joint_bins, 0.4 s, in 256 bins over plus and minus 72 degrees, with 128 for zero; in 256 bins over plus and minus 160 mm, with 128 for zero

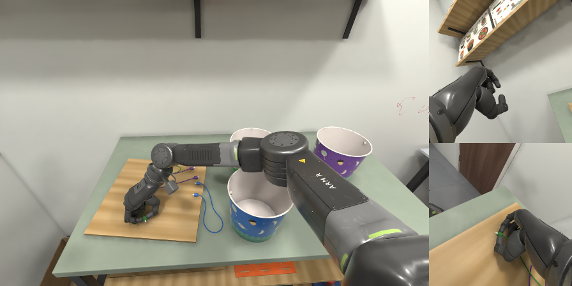R joints 80 19 -98 69 118 -54 -52, 490 12 7, -12 0 -99, 0 100 0, 1, tips 17 35 106, 19 57 108, 6 45 63, -10 42 56, -22 42 51. L joints 61 74 -59 124 1 -39 88, 548 270 284, 77 -20 -61, -62 0 -78, 9, tips 18 -30 106, 18 -64 107, 6 -43 74, -10 -40 66, -22 -39 60. Torso joints 303. Base. Camera 90 -33 568, 72 -33 -61, -40 -92 2

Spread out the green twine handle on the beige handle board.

128 128 128 128 128 128 128 26 128 123 129 127 134 128 128 128 131 128 127 130 128 127 129 128 128 128 128 128 128 128 23 128 128 128 128 128 128 128 128 128 128 128 128 128 128 128 128 128 128 128
